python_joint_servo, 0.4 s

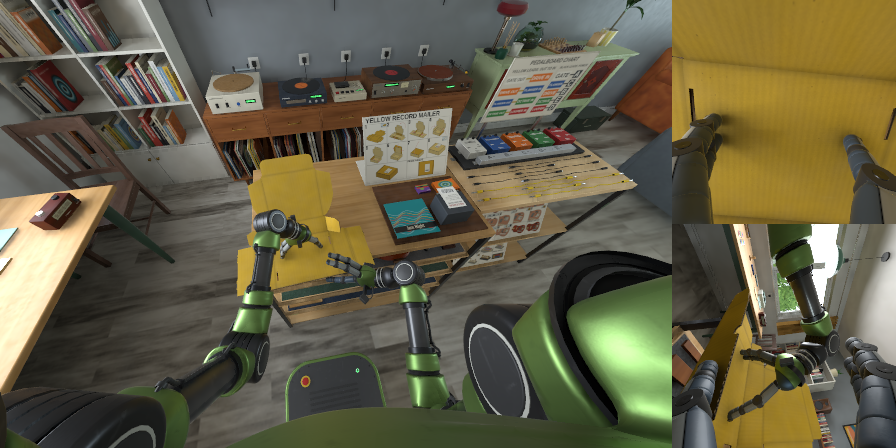R joints 10 -21 120 53 -87 -76, 398 -48 120, 34 94 8, -2 -8 100, 126, tips 0 -81 142, 12 74 147, -12 74 147. L joints -14 13 96 36 -90 112, 549 45 16, 9 2 -100, 7 -100 -1, 126, tips 0 75 145, 12 -74 147, -12 -75 146. Torso joints 638. Base. Head -10 54. Camera 101 -13 774, 58 -10 -81, -17 -99 0
right.servo_j([0.170, -0.366, 2.095, 0.933, -1.525, -1.335])
right.gripper.move(0.126)
right.move_thumb(0.000, -0.081, 0.142)
right.move_index(0.012, 0.074, 0.147)
right.move_middle(-0.012, 0.074, 0.147)
left.servo_j([-0.241, 0.227, 1.677, 0.622, -1.575, 1.959])
left.gripper.move(0.126)
left.move_thumb(0.000, 0.075, 0.145)
left.move_index(0.012, -0.074, 0.147)
left.move_middle(-0.012, -0.075, 0.146)
torso.move(0.638)
base.move(0.000, 0.000, 0.000)
head.move(-0.173, 0.941)

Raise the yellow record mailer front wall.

right.servo_j([0.082, -0.230, 2.057, 0.816, -1.536, -1.197])
right.gripper.move(0.124)
right.move_thumb(0.000, -0.067, 0.149)
left.servo_j([-0.241, 0.219, 1.660, 0.619, -1.558, 1.943])
left.gripper.move(0.117)
left.move_thumb(0.000, 0.072, 0.146)
left.move_middle(-0.012, -0.067, 0.149)
